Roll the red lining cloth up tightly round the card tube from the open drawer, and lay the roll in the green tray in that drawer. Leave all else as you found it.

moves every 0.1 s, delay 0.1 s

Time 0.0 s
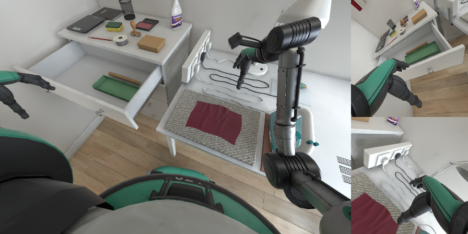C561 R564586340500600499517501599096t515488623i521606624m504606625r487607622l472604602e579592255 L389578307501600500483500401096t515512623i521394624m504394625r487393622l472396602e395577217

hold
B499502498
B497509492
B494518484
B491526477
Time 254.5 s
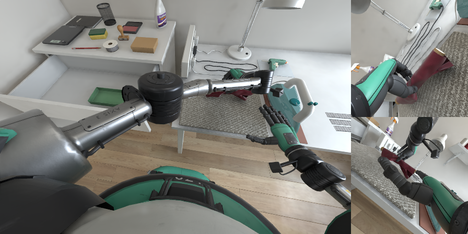C561 R595625296498588547497453588094t618539541i526644597m504653602r482645597l460623585e612559177 L569616350474594522474515405023t517478626i521439627m504441628r488451622l473449610e495556290

L498510489l500501500
L498508489
L497508489
L498507490499500499500
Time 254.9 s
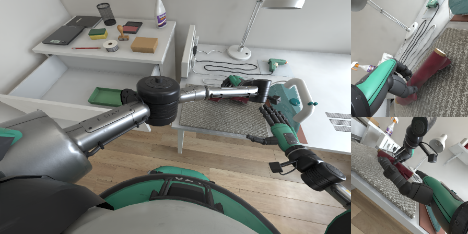C561 R595625296498588547497453588094t618539541i526644597m504653602r482645597l460623585e612559177 L568621346474594522474515405023t517478626i521439627m504441628r488451622l473450610e492559290

L498506490499500498500
L498505491
L498504492500500498500
L499503493
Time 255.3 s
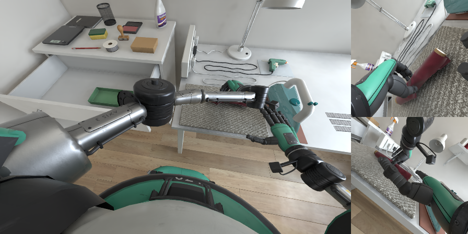C561 R595625296498588547497453588094t618539541i526644597m504653602r482645597l460623585e612559177 L567623342477595522474516405023t517478626i521439627m504441628r488451622l473450610e489562291

L498503495499500499500
L499502497499500499500
hold
hold
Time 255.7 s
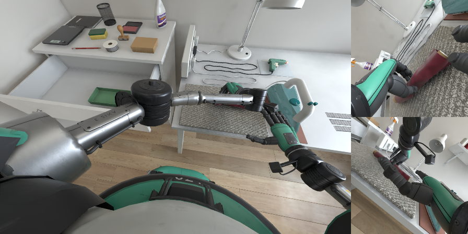C561 R595625296498588547497453588094t618539541i526644597m504653602r482645597l460623585e612559177 L567624340478595521474515405014t516472625i521442626m504445627r488451622l473450610e488562292

hold
Lt501496499i500503499m500502499
Lt501495499i500504499r500501500
Lt501494499m500503499
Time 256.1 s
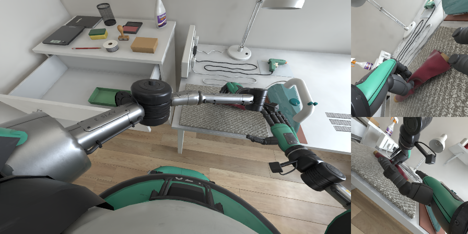C561 R595625296498588547497453588094t618539541i526644597m504653602r482645597l460623585e612559177 L567623340478595521474515405000t515461622i521447625m504450625r488452622l473450610e488562292

Lt501492498i499506498l500501500
Lt501491497i499507497m500505498
Lt501490497
hold
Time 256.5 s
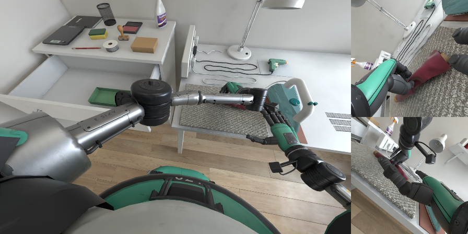C561 R595625297498588547497453588094t618539541i526644597m504653602r482645597l460623585e612559177 L567623340479595521474515405000t515461623i521447625m504450625r488453622l473451610e488562292

hold
hold
Li500508498m501505498
hold
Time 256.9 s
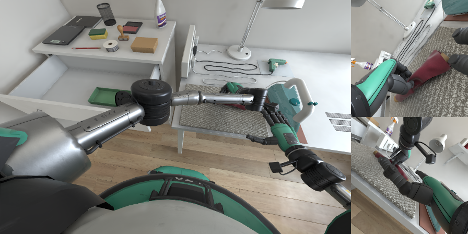C561 R595625297498588547497453588094t618539541i526644597m504653602r482645597l460623585e612559177 L567623340478595521474515405000t515460623i521446625m504450625r488453622l473451610e488562292

hold
Lt501489496i499508497m500506498
hold
hold
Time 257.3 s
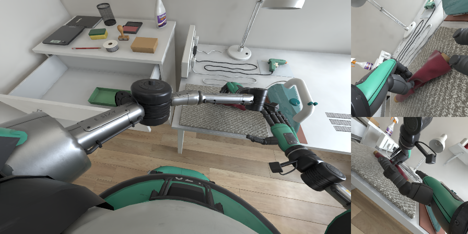C561 R595625297498588547497453588094t618539541i526644597m504653602r482645597l460623585e612559177 L567623340479595521474516405000t515461623i521448625m504451626r488453622l473451610e488562292

Li499508497
hold
hold
hold
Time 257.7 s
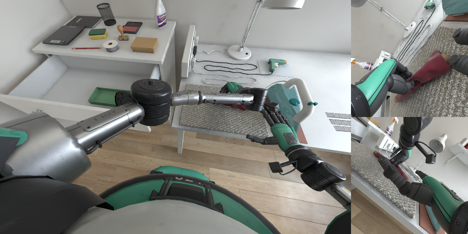C561 R595625297498588547497453588094t618539541i526644597m504653602r482645597l460623585e612559177 L567623340479595521474516405000t515461623i521448625m503451626r488453622l473451610e488562292

hold
hold
hold
Lt501491497i499507497
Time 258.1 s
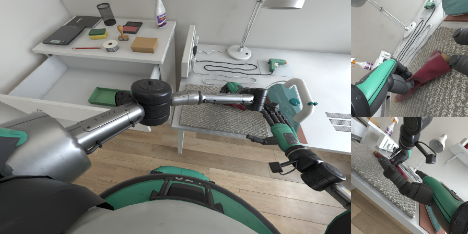C561 R595625297498588547497453588094t618539541i526644597m504653602r482645597l460623585e612559177 L567623340479595521474515405000t515461623i521447625m503451626r488453622l473451610e488562292

L499502500500500500500t501493498i499505498m501503498l499499500
Lt501502500i500496500m500493500r499492501l497491502
Lt500518502i501479502m500481501r499475502l497475502
Lt500528501i500473500m500471500r498467500l500468500
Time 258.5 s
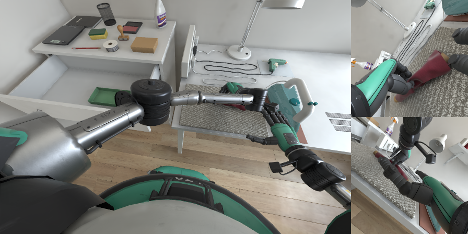C561 R595625296498588547497453588094t618539541i526644597m504653602r482645597l460623585e612559177 L567624340479595521474516405007t515465624i521441626m504444626r487443623l470441612e488562292

Lt500525501m501478500r500474499
Li500487498r501488498l502490498
Lm500492499r502495499l502495498
Li500497500l501497499
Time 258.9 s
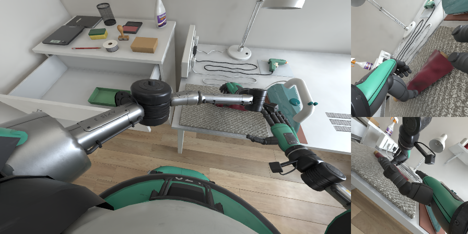C561 R595625296498588547497453588094t618539541i526644597m504653602r482645597l460623585e612559177 L567624340479595521474515405055t515489625i521418625m504421626r487418622l472417610e488562292

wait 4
L500499500
hold
L500499500
L500498500
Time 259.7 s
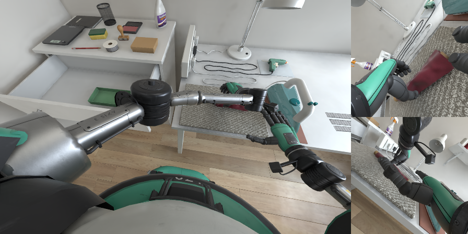C561 R595625296498588547497453588094t618539541i526644597m504653602r482645597l460623585e612559177 L567624340479595521474515405058t515490625i521417625m504417625r488417622l472415609e488562292

L500497500
L500493500
L500488500
L499484500
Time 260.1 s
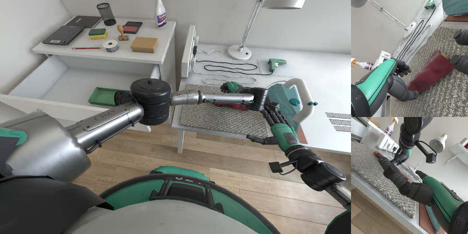C561 R595625296498588547497453588094t618539541i526644597m504653602r482645597l460623585e612559177 L567622340479595521474516405058t515490625i521417625m504417625r488417622l472415609e488562292

L498482500499500499500
L496483499498500497500
L493484499497500495500e484494513
L490486499496500494500
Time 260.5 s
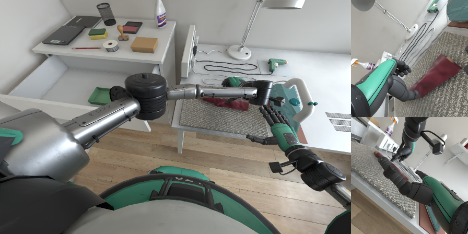C561 R595625296498588547497453588094t618539541i526644597m504653602r482645597l460623585e612559177 L566614340482596520475515404058t515490625i521417625m504417625r488417622l472415609e482559297

L488487498495500492500
L488486498494500491500
L488485498494500492500e475496511
L488485498495500492500e476495510
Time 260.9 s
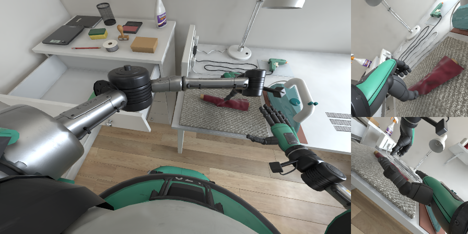C561 R595625296498588547497453588094t618539541i526644597m504653602r482645597l460623585e612559177 L561608339494599512476510403058t515490625i521417625m504417625r488417622l472415609e471558302

L489487498495500493500
L493493499497499496500
hold
hold
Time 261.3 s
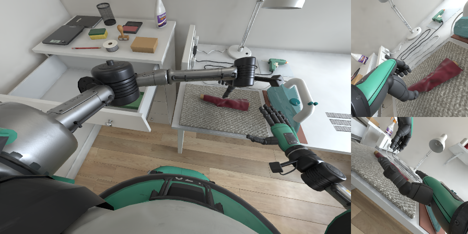C561 R595625296498588547497453588094t618539541i526644597m504653602r482645597l460623585e613559177 L558603338502600507478508403058t515490625i521417625m504417625r488417622l472415609e466558304

hold
R501501497498499500500 L498506496505501499500t500497500i500503500m500503500r500503500l500503500
R502502494496499500500 L496511492510501497500t500495500i500505500m500505500r500505500l500505500
R502503493495500501500 L495513490512501496500i500505500
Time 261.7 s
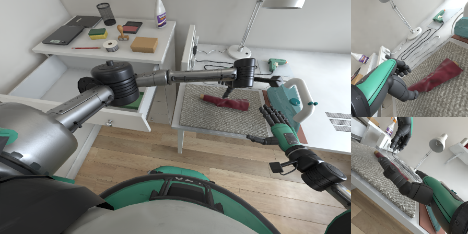C561 R595625295497589545496455589094t618539541i526644597m504653602r482645597l460623585e614557178 L557605337503599512477513404055t515488625i521418625m504419625r488418622l473417609e463560303

R502502494495501501500 L496513490512501497500t500496500i500505500m500505500r500505500l500504500
R502502493496500501500 L496513490512501497500t500496500i500505500m500504500r500504500l500504500
R502503493496500500500 L496513490513501497500t500496500
R502503493495500500500 L495513490513501497500t500496499e496507497
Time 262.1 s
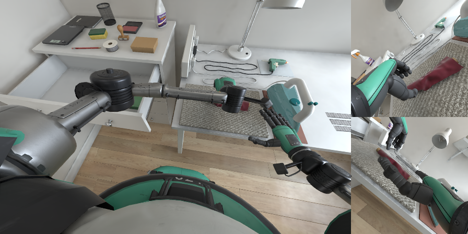C561 R596626293496592540497460592094t618539541i526644597m504653602r482645597l460623585e616553179 L556610334508596528477529407045t515484625i521424625m504424625r488423622l473422609e461563302

R502503494495500501500 L495513490512501497500t500498500
R503503494495500501500 L496513491512501497500
R503503494496500501500e503492500 L496513491511502497500
R501501496e500497498 L497508494507501498500
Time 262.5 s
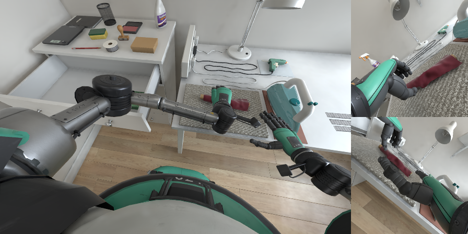C561 R597628289495594532497467594094t618539541i526644597m504653602r482645597l460623585e620547181 L554616330513587547477549416040t515481625i521426625m504425625r488425622l473423609e459568300

R500500498499500500500e499500498
hold
hold
R500497500 L493488501t500503500i500497500m500498500r500498500l500498500
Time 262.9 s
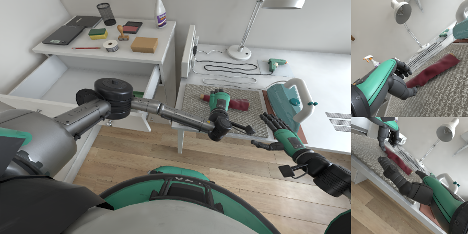C561 R597629288495595531497469595094t618539541i526644597m504653602r482645597l460623585e619547180 L553618329514585551478553418040t515481625i521426625m504425625r488425622l473423609e459569300

R500494500e497501496 L486476502t500508500i500492500m500492500r500492500l500494500
R499492500e495503494 L482472504499500501500t500508500i500492500
R498492502e495505495 L481475505497501502500l500495500
R492496508501500499500e498510500 L480483509492503503500l500496500
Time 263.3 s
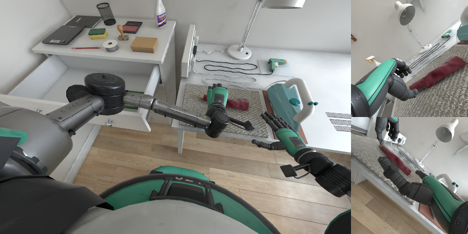C561 R597626288495595531498469595094t618539541i526644597m504653602r482645597l460623585e618547179 L548609330514585550477552418052t515487625i521419625m504419625r488418622l473418609e453565302

R485499515502501499500 L478492512488504504500i500499500e472483507
R481501519502501500500 L480496512488503504500l500499500
R480501520503501500500 L485497510490503504500
R480502520503501499500 L488499508491503504500
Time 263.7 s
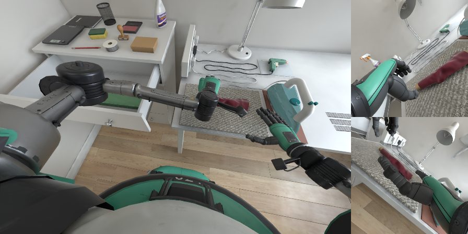C561 R591626295496594533498467594094t618539541i526644597m504653602r482645597l460623585e618557183 L539605334511593535470537412057t515489625i521417625m504417625r488417622l472414609e440558305

R480502520503501499500 L488498508492503503500
R481503520503501500500 L487498508491503503500
R480503520503501500500 L487499508491502503500
R480503520502501500500 L487499508491502503500
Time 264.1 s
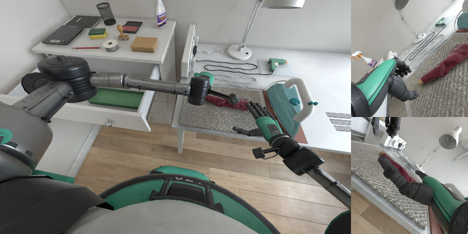C561 R582627304498593537499463593094t618539541i526644597m504653602r482645597l460623585e615569189 L533604337508597522464523409057t515489625i521417625m504417625r488417622l472414609e434554305

R480503520502501500500 L487499508492503503500
R480503520503501500500 L487499508492503503500
R480502520503501499500 L487499508491503503500e491489500
R480502520503501499500 L487499508491503503500
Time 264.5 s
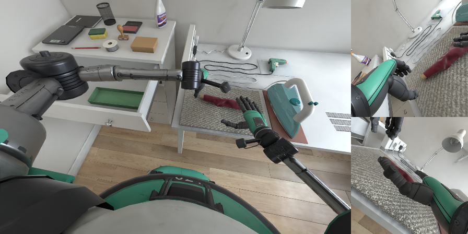C561 R574629312499592540501460592094t618539541i526644597m504653602r482645597l460623585e610578195 L528604340504599511461512409057t515489625i521417625m504417625r488417622l472414609e431552305

R479503521503501500500 L488499508492502503500
R473506527504501500500 L493500505495501502500
R469507534504502499500
R476510532503501499500
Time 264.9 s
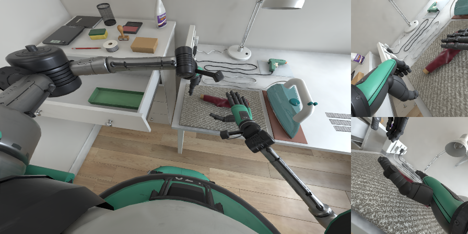C561 R563631325501589545502455589094t618539541i526644597m504653602r482645597l460623585e596594206 L523604342500600499457500410057t515489625i521417625m504417625r488417622l472414609e428549305

R488513526502500500500
R497515522
R502516519e493505517
R503516514e495504513
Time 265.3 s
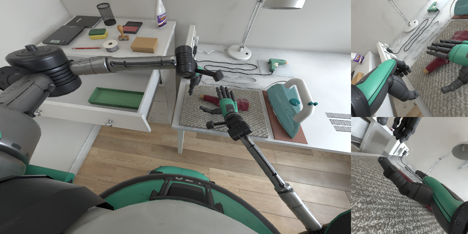C561 R558637336502589547502453588094t618539541i526644597m504653602r482645597l460623585e589599215 L523604342500600500457500410057t515489625i521417625m504417625r488417622l472414609e428549305

R502514510e494503508
R501511505e494503504
R501508501e495502501
R501507499e497502499
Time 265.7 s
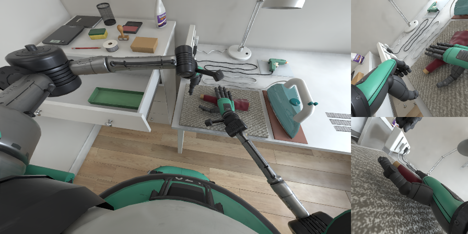C561 R559642340501588547502453588094t618539541i526644597m504653602r482645597l460623585e588599217 L523604342500600500457500410057t515489625i521417625m504417625r488417622l472414609e428549305

R500504500e497501500
Re498501500
hold
hold
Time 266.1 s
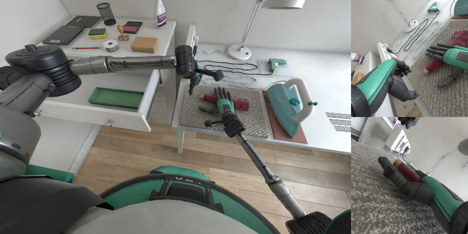C561 R559644340502588547502453588094t618539541i526644597m504653602r482645597l460624585e587600217 L523604342500600500457500410057t515489625i521417625m504417625r488417622l472414609e428549305

R499501493
R498501487
R498501485
R498501485
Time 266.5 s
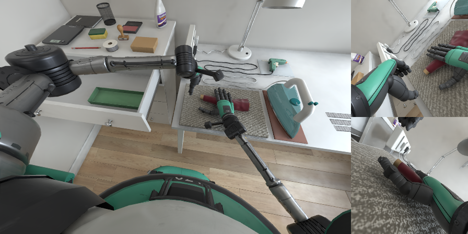C561 R558644337502588547502453588094t618539541i526644597m504653602r482645597l460624584e586600213 L523604342500600500457500410057t515489625i521417625m504417625r488417622l472414609e428549305

R498501484
R499500484
R499500483e501497485
R498500482500501500500e500497484
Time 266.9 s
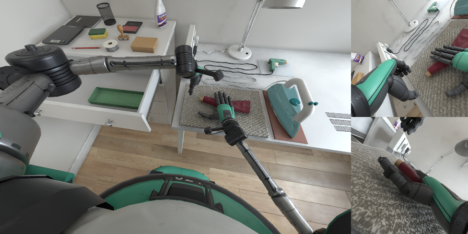C561 R557643330502588547502453588094t618539541i526644597m504653602r482645597l460624584e586599207 L523604342500600500457500410057t515489625i521417625m504417625r488417622l472414609e428549305

R497500482
R497500482
R497500481
R498500481
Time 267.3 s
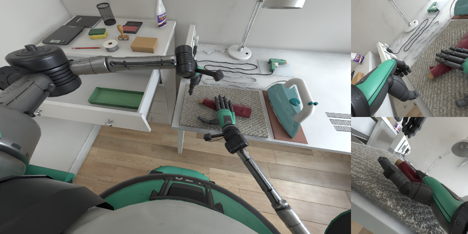C561 R556643323502588547502453588094t618539541i526644597m504653602r482645597l460624584e585598199 L523604342500600500457500410057t515489625i521417625m504417625r488417622l472414609e428549305

R498501481
R497501483
R498501489
R500501496
